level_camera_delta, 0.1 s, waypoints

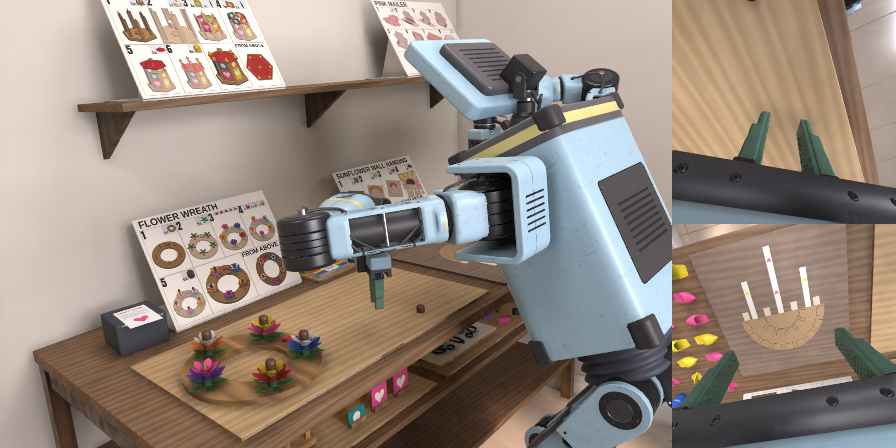R 429 315 1733, 0 100 0, -69 0 -72, 110. L 62 518 1247, 0 100 0, 17 0 -99, 32. Base. Camera 600, -2 26 97, 100 6 0

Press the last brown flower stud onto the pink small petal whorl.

R500500499500500500500 L578522561500501500500 B500499500
